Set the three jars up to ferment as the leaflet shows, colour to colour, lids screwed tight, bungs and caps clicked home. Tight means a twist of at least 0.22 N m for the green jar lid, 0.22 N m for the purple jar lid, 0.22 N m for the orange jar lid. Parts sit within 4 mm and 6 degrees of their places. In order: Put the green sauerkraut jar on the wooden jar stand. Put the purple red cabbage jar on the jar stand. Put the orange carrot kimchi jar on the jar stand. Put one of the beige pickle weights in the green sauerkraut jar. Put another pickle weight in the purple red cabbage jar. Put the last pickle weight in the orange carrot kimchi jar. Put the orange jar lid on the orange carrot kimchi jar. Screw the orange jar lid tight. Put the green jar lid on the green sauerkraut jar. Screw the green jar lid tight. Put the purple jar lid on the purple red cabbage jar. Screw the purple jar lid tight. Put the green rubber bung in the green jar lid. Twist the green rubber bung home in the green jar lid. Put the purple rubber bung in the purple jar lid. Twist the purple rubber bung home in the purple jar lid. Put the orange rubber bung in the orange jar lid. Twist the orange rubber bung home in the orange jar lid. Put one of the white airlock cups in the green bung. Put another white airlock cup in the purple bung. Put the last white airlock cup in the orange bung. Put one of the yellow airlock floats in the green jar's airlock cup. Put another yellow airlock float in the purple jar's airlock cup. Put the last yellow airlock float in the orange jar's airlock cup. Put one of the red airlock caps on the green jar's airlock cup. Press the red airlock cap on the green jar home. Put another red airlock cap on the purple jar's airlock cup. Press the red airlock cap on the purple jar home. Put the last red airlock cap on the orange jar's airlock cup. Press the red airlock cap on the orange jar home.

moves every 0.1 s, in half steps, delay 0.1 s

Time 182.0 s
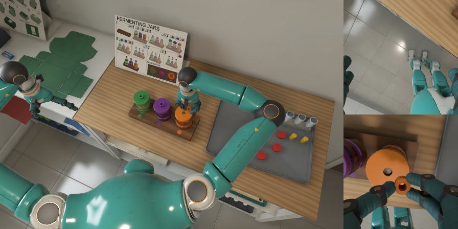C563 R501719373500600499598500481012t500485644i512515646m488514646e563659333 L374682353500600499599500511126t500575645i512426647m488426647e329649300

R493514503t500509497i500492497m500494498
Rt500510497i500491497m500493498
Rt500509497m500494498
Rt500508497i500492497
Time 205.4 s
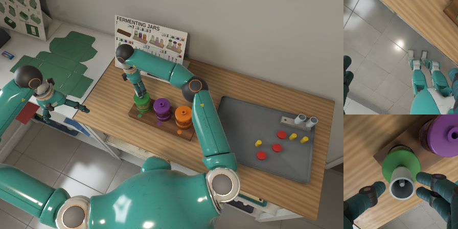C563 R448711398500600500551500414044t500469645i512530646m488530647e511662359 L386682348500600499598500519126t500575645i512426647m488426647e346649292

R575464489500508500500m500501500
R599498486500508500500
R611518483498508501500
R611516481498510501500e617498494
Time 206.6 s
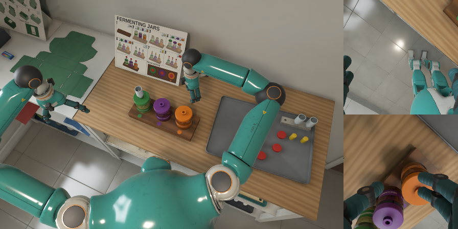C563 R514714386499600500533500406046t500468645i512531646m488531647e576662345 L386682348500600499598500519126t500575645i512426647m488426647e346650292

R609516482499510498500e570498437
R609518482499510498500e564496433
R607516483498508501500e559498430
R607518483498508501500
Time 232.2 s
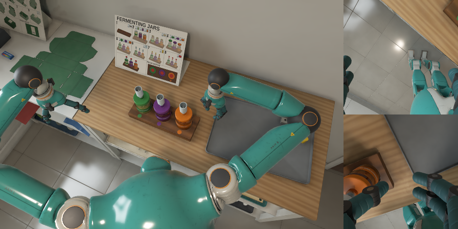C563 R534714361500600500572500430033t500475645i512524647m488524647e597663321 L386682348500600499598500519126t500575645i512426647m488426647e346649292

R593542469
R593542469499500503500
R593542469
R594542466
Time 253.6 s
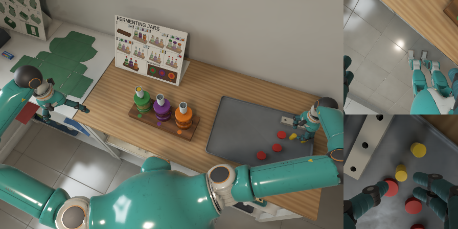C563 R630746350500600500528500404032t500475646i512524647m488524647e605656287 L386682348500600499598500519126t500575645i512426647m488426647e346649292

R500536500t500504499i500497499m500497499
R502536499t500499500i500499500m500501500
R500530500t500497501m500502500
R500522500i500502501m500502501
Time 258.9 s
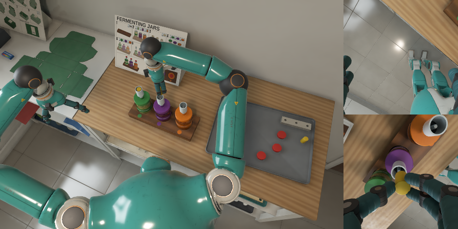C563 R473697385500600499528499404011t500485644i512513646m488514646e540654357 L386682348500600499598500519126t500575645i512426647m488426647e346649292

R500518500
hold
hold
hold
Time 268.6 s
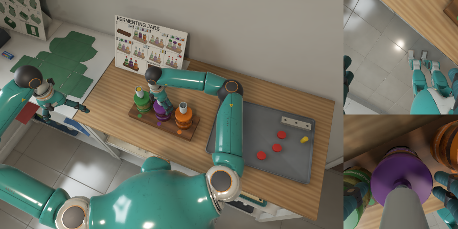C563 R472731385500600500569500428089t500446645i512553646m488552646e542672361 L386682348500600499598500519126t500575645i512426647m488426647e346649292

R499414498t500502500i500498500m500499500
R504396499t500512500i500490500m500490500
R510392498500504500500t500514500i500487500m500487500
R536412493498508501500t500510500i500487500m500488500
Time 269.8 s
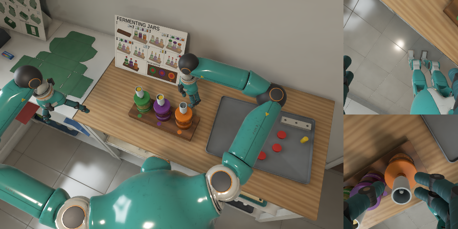C563 R510710376499600501556501417037t500472646i512526646m488526646e579663342 L386682348500600499598500519126t500575645i512426647m488426647e346649292

R604528475497512499500t500510498i500493499m500493499e574496425
R605528477498512501500t500500501i500503501m500503501e569498418
R605530477498512501500e562496415
R604528475500512500500
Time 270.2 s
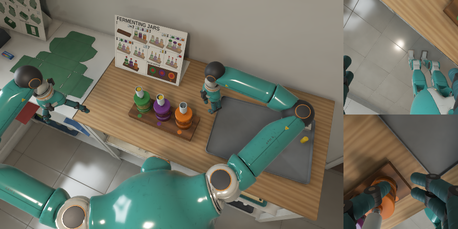C563 R533716371499600500548501412027t500478645i512522646m488522646e595662324 L386682348500600499598500519126t500575645i512426647m488426647e346649292

R604530475499512498500
R605528477500512500500
R605528477500512500500
R604528475500512500500
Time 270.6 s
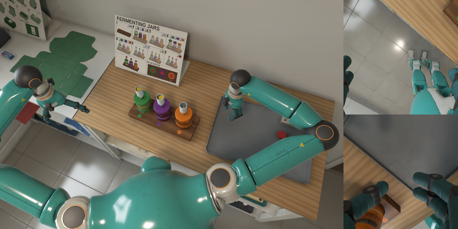C563 R555722366499600500540500408033t500475646i512525646m488524646e603659305 L386682348500600499598500519126t500575645i512426647m488426647e346649292

R604528475500512500500
R605530477500512500500
R603530478499512498500
R604528475499512498500
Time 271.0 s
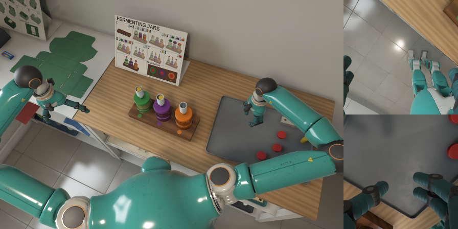C563 R578728360499600500532500405033t500475646i512525646m488525646e604656291 L386682348500600499598500519126t500575645i512426647m488426647e346649292

R604528475500512500500e501492459
R605528477500512500500e501496468
R605528477500512500500e500498478
R604532475499512498500
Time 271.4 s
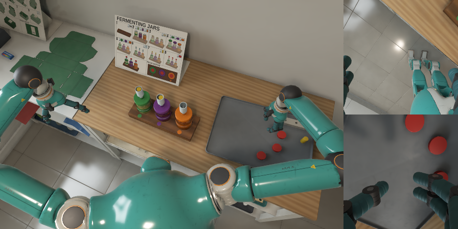C563 R601734355499600500523500403033t500475646i512525646m488525646e604654284 L386682348500600499598500519126t500575645i512426647m488426647e346649292

R605528477501512497500
R607530477500512500500
R605528477500512500500
R597526478499510498500
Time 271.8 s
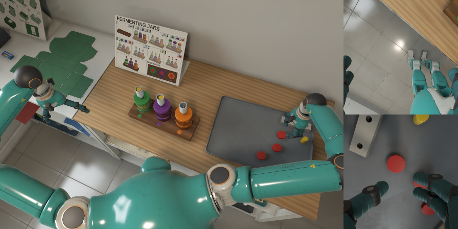C563 R623741350498600500515500401033t500475646i512525646m488525646e604655284 L386682348500600499598500519126t500575645i512426647m488426647e346649292

R589526481501510497500
R569520484502508499500
R550514490500506500500
R528506494
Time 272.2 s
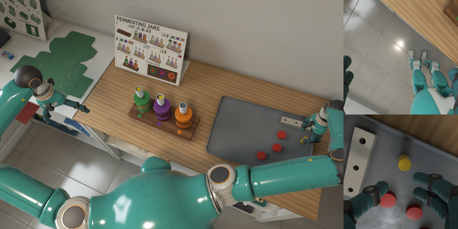C563 R640745346499600500508500400033t500475646i512525646m488525646e605657288 L386682348500600499598500519126t500575645i512426647m488426647e346649292

R510502498
hold
hold
R500512500t500501500
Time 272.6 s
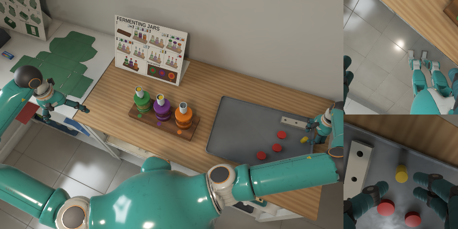C563 R643746345499600500507500400033t500475646i512525646m488525646e605657289 L386682348500600499598500519126t500575645i512426647m488426647e346649292

R502524499t500506498i500496499m500496499
R500530500t500502500i500498500m500498500
R500530500t500507498i500494499m500494499
R500526500t500499501i500501501m500501501
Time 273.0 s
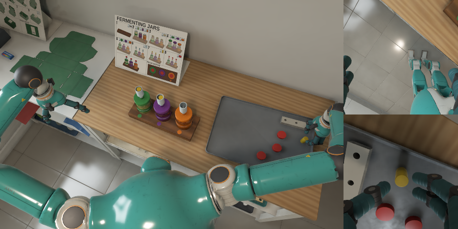C563 R643751345499600500507500400028t500478645i512522646m488522646e605659291 L386682348500600499598500519126t500575645i512426647m488426647e346649292

R500518500t500498501i500501501m500501501
Ri500502501
R500504500
hold
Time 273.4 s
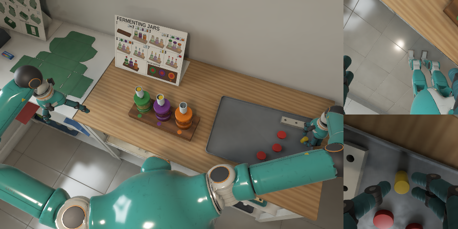C563 R643754345499600500507500400029t500477646i512523647m488523647e605659292 L386682348500600499598500519126t500575645i512426647m488426647e346649292

R500500500t500505500i500495500m500494500
hold
Rt500506500i500494500m500494500
Rt500505500i500495500m500495500
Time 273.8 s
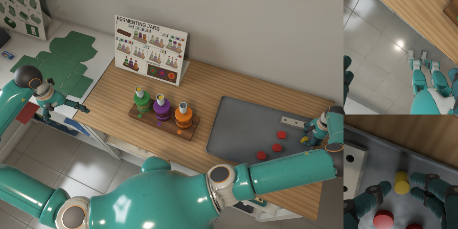C563 R643754345499600500507500400021t500481646i512519647m488518647e605659292 L386682348500600499598500519126t500575645i512426647m488426647e346649292

Rt500509497i500493498m500493498
Rt500518492i500486494m500485494
Rt500515493i500489495m500487494
Rt500510496i500493497m500490496
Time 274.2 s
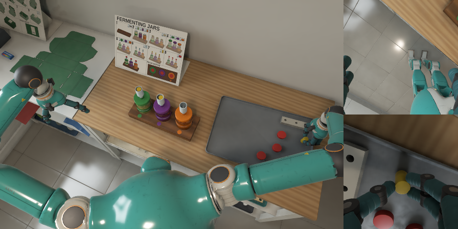C563 R643754345499600500507500400012t500486644i512513645m488515647e605659292 L386682348500600499598500519126t500575645i512426647m488426647e346649292

Rt500508497i500495499m500491497
Rt500509497m500490497
hold
R500490500
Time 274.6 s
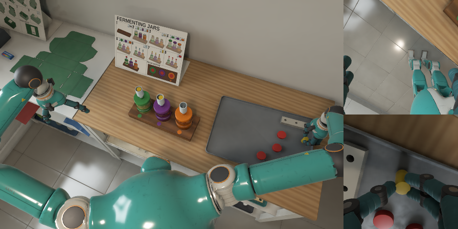C563 R643754345499600500507500400012t500485645i512513646m488515647e605659292 L386682348500600499598500519126t500575645i512426647m488426647e346649292

R498470501501498497500t500508497m500491497
R480450503501490497500t500507497i500496499m500492497
R448440509499480498500t500506498i500497499e496482456
R422444515500474500500m500493498
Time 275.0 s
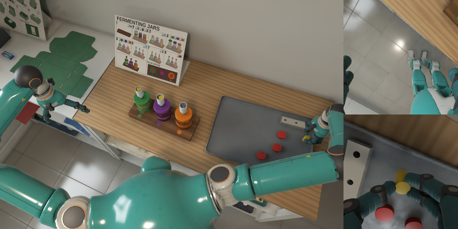C563 R640747346500600500512500401012t500485645i512514646m488515647e605656286 L386682348500600499598500519126t500575645i512426647m488426647e346649292

R405454519500472500500t500506498
R398462518498472501500
R394466519498470501500t500505498i500498499m500494498
R394466519501470502500
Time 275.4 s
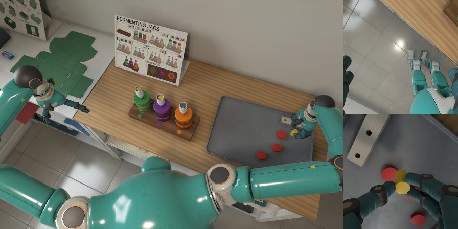C563 R619737350501600500533500406013t500485645i512514646m488515647e604653281 L386682348500600499598500519126t500575645i512426647m488426647e346649292

R396464518501472502500t500506498m500493497
R396464520501472502500i500497499e504506509
R396466520498472501500e506512521
R395466521498472501500t500505498i500498499m500494498
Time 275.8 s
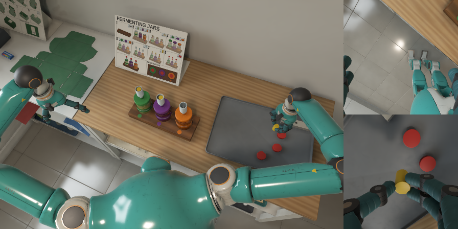C563 R597729354501600501552500415013t500485645i512514646m488515647e604654283 L386682348500600499598500519126t500575645i512426647m488426647e346649292

R395466521498472501500
R396464520501472502500t500506498i500497499
R394464519501470502500
R396466518498470501500t500507497m500493497
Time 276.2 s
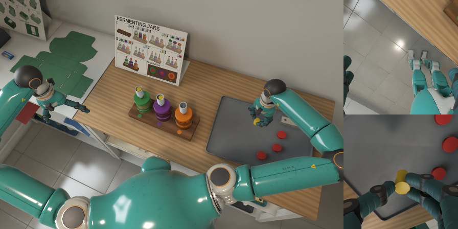C563 R574722359501600501569500428013t500485645i512514646m488515647e604656293 L386682348500600499598500519126t500575645i512426647m488426647e346649292

R396466520498472501500m500493498
R395466523500472500500
R395466521500472500500
R396464518500472500500
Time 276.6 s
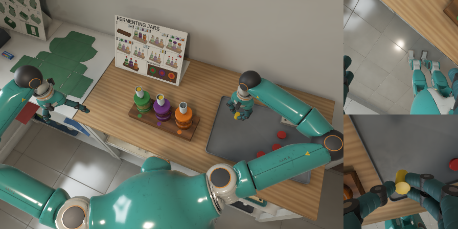C563 R551715363501600500583499444013t500485645i512514646m488515647e600660311 L386682348500600499598500519126t500575645i512426647m488426647e346649292

R396464520501472502500e454504592
R395466521501472502500e443500592
R395466521500470500500e434498591
R396464520500472500500e429494583
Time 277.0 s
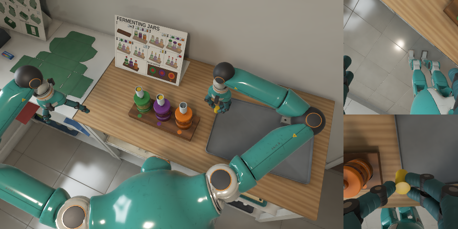C563 R528707367501600500593500463013t500485645i512514646m488515647e589660331 L386682348500600499598500519126t500575645i512426647m488426647e346649292

R396468520498472501500
R400468519500474500500m500492497
R408468518500474500500
R430482512500480500500
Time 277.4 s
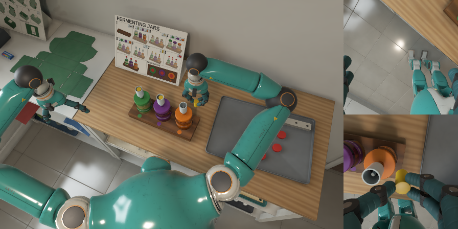C563 R507700372501600500598499482013t500485645i512514646m488515647e571659347 L386682348500600499598500519126t500575645i512426647m488426647e346649292

R458504507
R482514505501498502500
hold
hold
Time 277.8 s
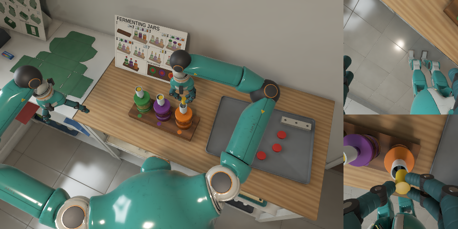C563 R499700373501600500599499489013t500485645i512514646m488515647e566659350 L386682348500600499598500519126t500575645i512426647m488426647e346649292

hold
hold
R495514498
R492530497
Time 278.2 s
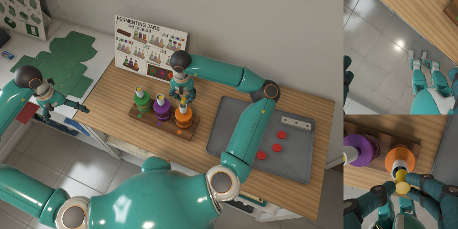C563 R498701373500600500599500489013t500485645i512514646m488515647e567660350 L386682348500600499598500519126t500575645i512426647m488426647e346649292

R494538496
R497538499
R500532500
R500522500
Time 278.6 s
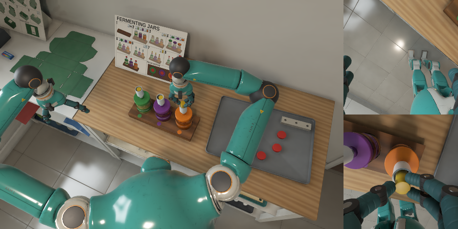C563 R497709373500600500599500489013t500485645i512514646m488515647e567663351 L386682348500600499598500519126t500575645i512426647m488426647e346649292

R500510500
Rt500505498m500493497
Rt500502500i500499500m500498500
Rt500499500i500501500m500501500
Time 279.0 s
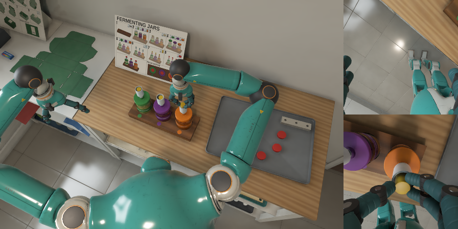C563 R497710373500600500599500489013t500485645i512514646m488515647e567664351 L386682348500600499598500519126t500575645i512426647m488426647e346649292

Rt500498500i500502500m500502500
Rt500497500i500504500m500503500
Rt500497500i500504500m500504500
hold
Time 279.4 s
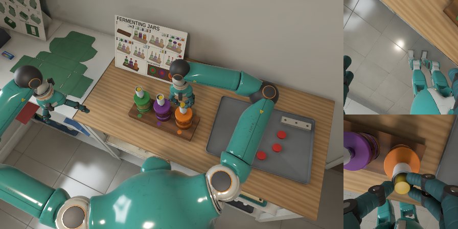C563 R497710373500600500599500489019t500482645i512517646m488518647e567664351 L386682348500600499598500519126t500575645i512426647m488426647e346649292

Rt500498500i500502500
Rt500498500i500502501
hold
hold
Ri500501500
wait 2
R500484500500498500500t500492500i500508500m500508500
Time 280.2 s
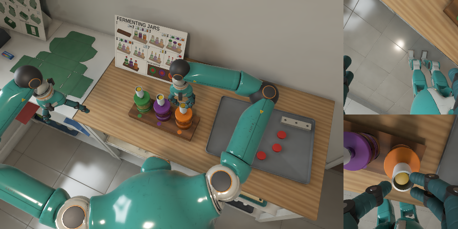C563 R497710373500600500599500489025t500479645i512520647m488520647e567664351 L386682348500600499598500519126t500575645i512426647m488426647e346649292

R502472499t500483500i500516500m500516500
R504480500500498500500t500476500i500523500m500523500
R508496503500498500500t500473500i500527500m500527500
Rt500480500i500521500
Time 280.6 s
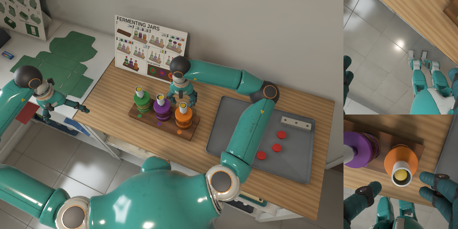C563 R498706373500600500600500490068t500457646i512541647m488541648e567662350 L386682348500600499598500519126t500575645i512426647m488426647e346649292

R503502501m500513499
hold
hold
hold
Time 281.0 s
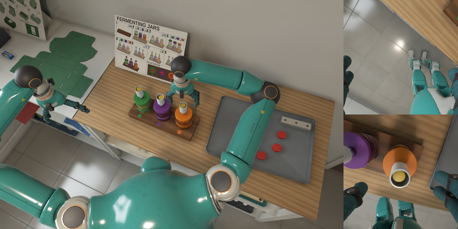C563 R499707373500600500600500490092t500445646i512554647m488554647e568663350 L386682348500600499598500519126t500575645i512426647m488426647e346649292

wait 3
R500516500
R501534502
R501548502e508514499
R500556500
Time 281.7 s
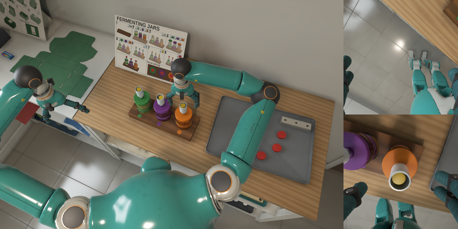C563 R499711373500600500600500490092t500445646i512554647m488554647e568665350 L386682348500600499598500519126t500575645i512426647m488426647e346649292

R500558500
R500560500
R500558500
R500556500
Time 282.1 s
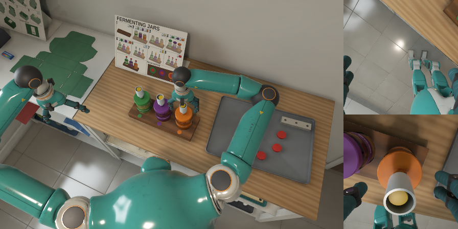C563 R499724373501600500600499490092t500445646i512554647m488554647e569670351 L386682348500600499598500519126t500575645i512426647m488426647e346649292

R500546500
R500532500
R500516500
hold
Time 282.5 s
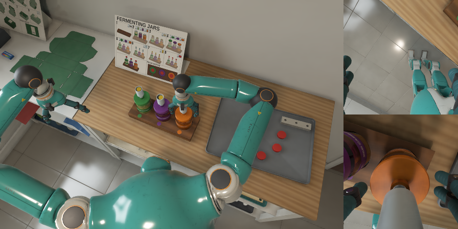C563 R499733373500600500600499491092t500445646i512554647m488554647e569674351 L386682348500600499598500519126t500575645i512426647m488426647e346649292

hold
Rt500505500i500497500m500496500
Rt500513500i500489500m500488500
Rm500488500
Ri500489500m500490500
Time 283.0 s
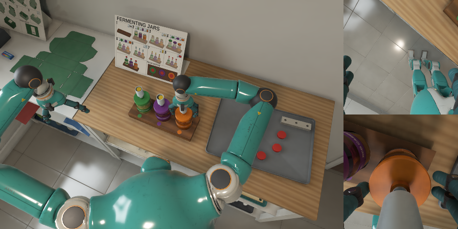C563 R499733373500600500600500490076t500453646i512546647m488546647e569674351 L386682348500600499598500519126t500575645i512426647m488426647e346649292

Rt500499500i500501500m500499500
Rt500514499i500491499m500490499
Rt500529495i500480498m500479498
Rt500537492i500474496m500474496
Rm500474496
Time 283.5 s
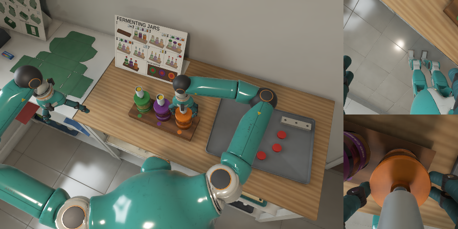C563 R499733373500600500600500490072t500454645i512544647m488544646e569674351 L386682348500600499598500519126t500575645i512426647m488426647e346649292

Rt500540489i500469494m500468494
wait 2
R500494500
R502490499
R501490497
R500488494
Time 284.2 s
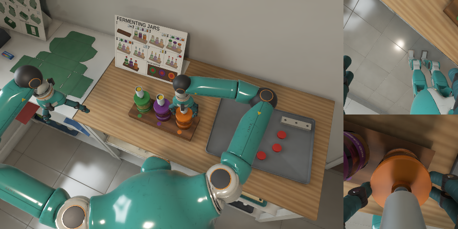C563 R499732373501600500600499490072t500455645i512544647m488544647e570674351 L386682348500600499598500519126t500575645i512426647m488426647e346649292

R501492491
R501494491
R502492493
R501496497
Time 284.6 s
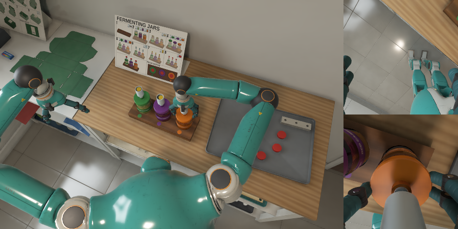C563 R499732372500600500600500490072t500455645i512544647m488544647e570673351 L386682348500600499598500519126t500575645i512426647m488426647e346649292

R500500500
R500504500
R500504500
R499504503
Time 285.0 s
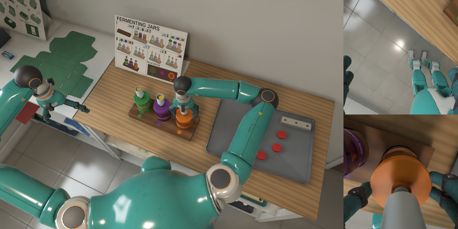C563 R499733372500600500600500490072t500455645i512544647m488544647e570674351 L386682348500600499598500519126t500575645i512426647m488426647e346649292

hold
hold
hold
hold
R500494500
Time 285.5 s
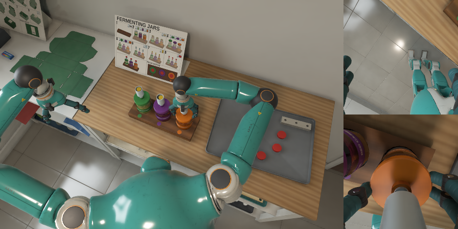C563 R499733372501600500600499490072t500455645i512544647m488544647e570674351 L386682348500600499598500519126t500575645i512426647m488426647e346649292

hold
R500496500
hold
R500494500500500500500
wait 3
R499500498t500528495i500478497m500477497
Rt500508500i500493500m500493500
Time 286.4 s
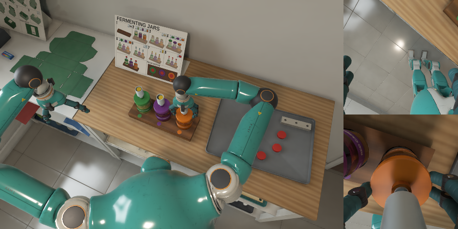C563 R499733372501600500600499490072t500455645i512544647m488544647e570674351 L386682348500600499598500519126t500575645i512426647m488426647e346649292

Rt500499500i500501500m500501500
Rt500498500i500502500m500502500
Rt500497500i500503500m500503500
Rt500496500i500504500m500504500
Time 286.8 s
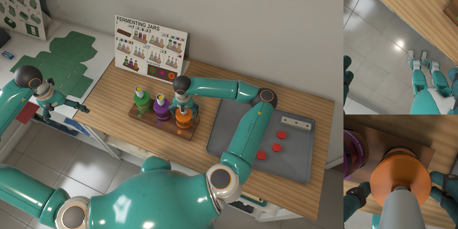C563 R499733372501600500600499490078t500452645i512547647m488546647e570674351 L386682348500600499598500519126t500575645i512426647m488426647e346649292

Rt500493500i500507500m500507500
Rt500495500i500505500m500505500
hold
hold
